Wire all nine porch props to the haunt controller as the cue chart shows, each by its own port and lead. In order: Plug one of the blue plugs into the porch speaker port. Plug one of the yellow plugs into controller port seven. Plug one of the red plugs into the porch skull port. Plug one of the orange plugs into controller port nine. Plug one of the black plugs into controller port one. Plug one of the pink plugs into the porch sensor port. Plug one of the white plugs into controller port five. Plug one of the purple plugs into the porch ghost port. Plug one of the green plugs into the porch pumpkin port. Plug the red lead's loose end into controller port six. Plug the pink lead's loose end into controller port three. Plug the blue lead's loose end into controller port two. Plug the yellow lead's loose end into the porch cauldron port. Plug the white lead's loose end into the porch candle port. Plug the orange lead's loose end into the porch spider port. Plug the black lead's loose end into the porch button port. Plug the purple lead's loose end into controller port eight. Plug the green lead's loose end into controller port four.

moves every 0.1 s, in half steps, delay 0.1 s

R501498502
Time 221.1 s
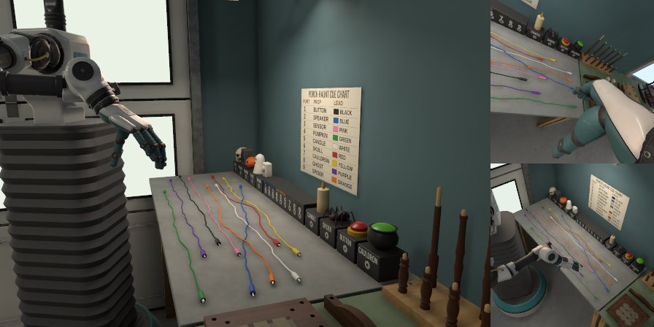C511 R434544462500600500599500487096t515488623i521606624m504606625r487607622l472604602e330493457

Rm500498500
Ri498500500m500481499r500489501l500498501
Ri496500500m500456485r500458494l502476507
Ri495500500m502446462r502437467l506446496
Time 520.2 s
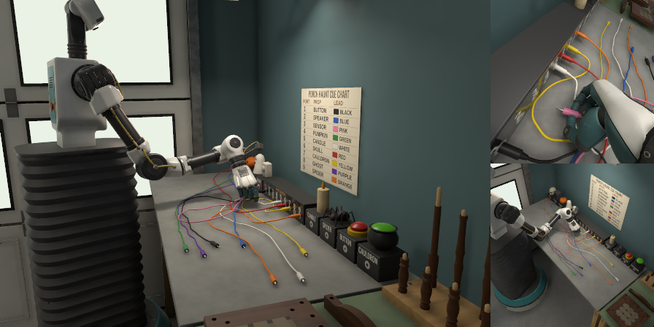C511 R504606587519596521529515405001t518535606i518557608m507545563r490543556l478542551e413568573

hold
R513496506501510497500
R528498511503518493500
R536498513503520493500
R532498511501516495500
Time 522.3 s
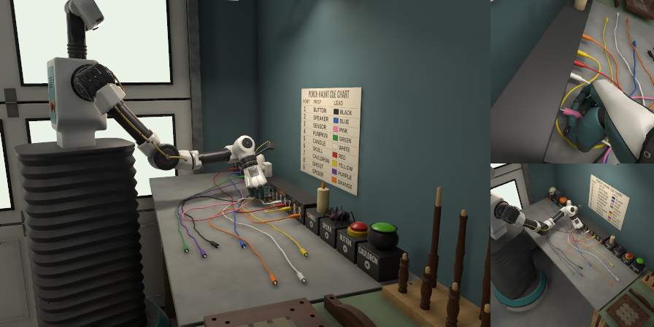C511 R515607591526595520517516403001t518535605i518557608m507545563r490543556l478542551e422561580

Rt501508497i502491496
Rt502509496i502490494
Rt503516492i503484490m500500501r500500501l500500501
Rt504523485i505477482
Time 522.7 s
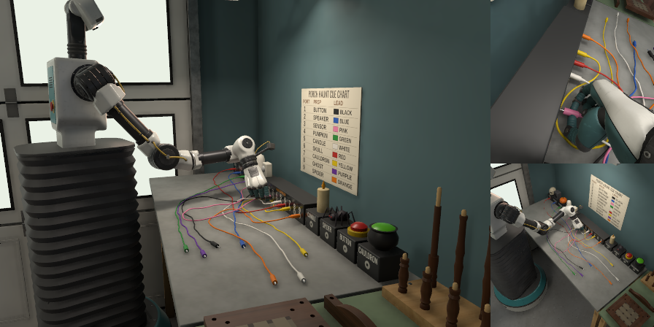C511 R515607591526595520517516403000t517535605i519557608m507545563r490543556l478542551e422561580

R504494502t504524484
R507494503502502499500i505477483l500500499
R509494504501504497500t504523485m500500499r500500499
R511492507499506498500
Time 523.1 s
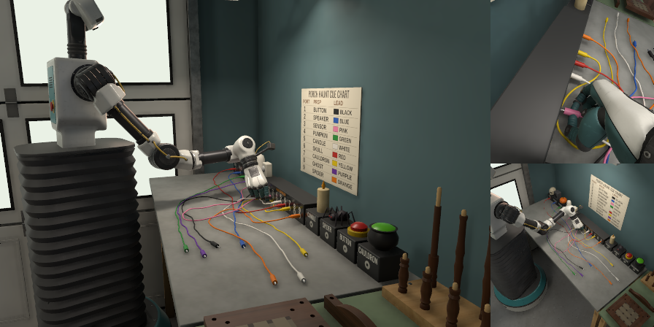C511 R516607591525595520517516403000t517537604i519556607m507545564r490543557l478542552e423560581

R514490508500506500500
R512492509500508500500i505476482
R514490508
R516490511501504497500
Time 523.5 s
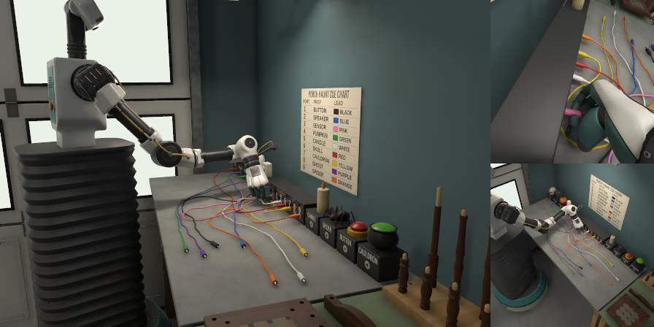C511 R517607591526595519512516402000t515537604i519556608m507545563r490543556l478542551e425558582

R518488510
R516486511
hold
R513488513
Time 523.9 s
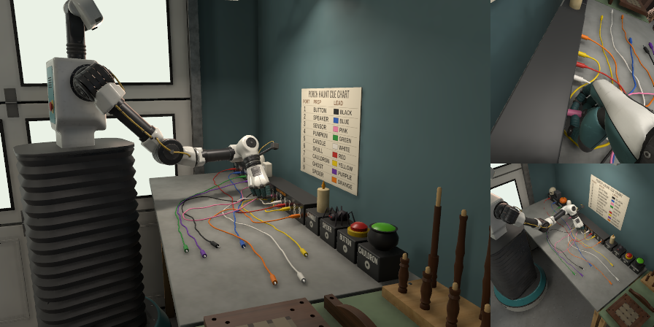C511 R518606592527595518509516402000t513538604i519557608m507545563r490543556l478542551e426557584

R514490512
R516492511
hold
R517490509
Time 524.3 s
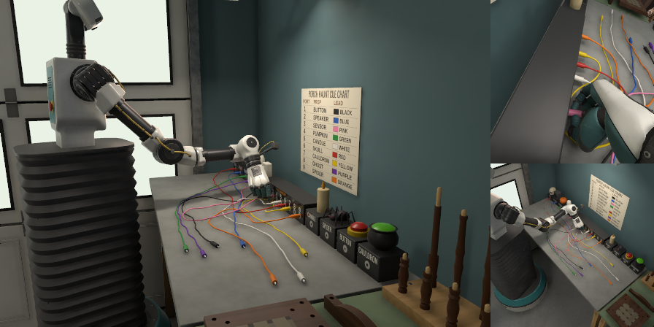C511 R518606592527595518509516402000t512539603i519557608m507545563r490543556l478542551e426556584

R517488509
R518488510
hold
R516490511
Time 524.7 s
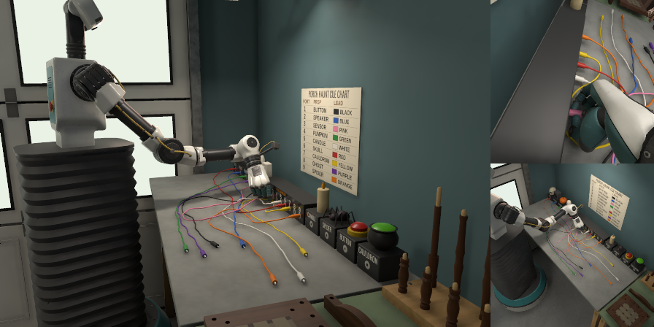C511 R518606592527595518509516402000t511539603i519557608m507545563r490543556l478542551e427556584

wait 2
R510490508500490500500t505511494i502486492
R505492504499484503500t500500501i500499500
R501494502498480504500t500498500i499501500
R498498501498482504500t500496500i498503499
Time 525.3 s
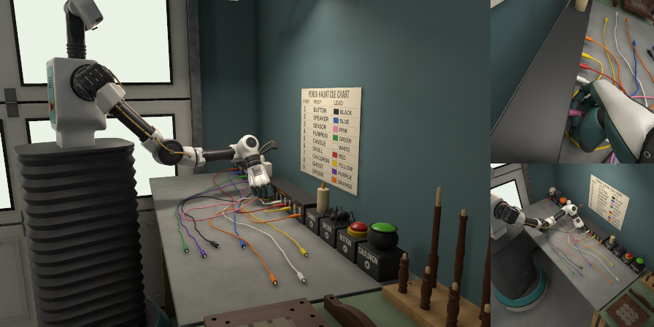C511 R519606592525595519515516402000t510538604i519558609m507545563r490543556l478542551e426557583

R493500500498486504500t502493501i499506499m500499503r500499502l500499501
R489496497499490503500t505491502i499506498m500499507r500497503l501497503
R486484497t505496502i499504499m500498507r500498506l500499504
R483472494t504500501i500501500m500500506r500499504l501499503
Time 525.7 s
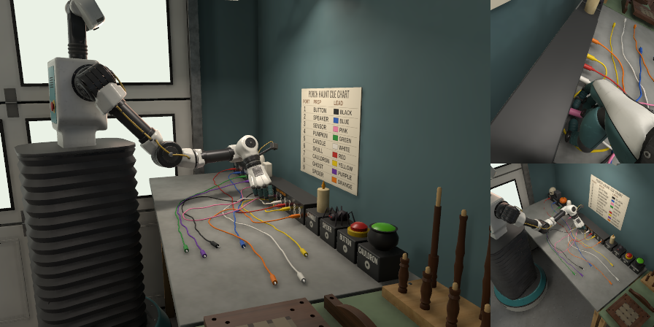C511 R518606592522595521523515404010t514529605i518565607m507544568r490541558l478539553e425559582

R477468493t502501501i500499501m500500505l501500505
R469470491r500500502
R456472489i500499500r500500502l500500504
R445476486t501500500r500500502l500500502
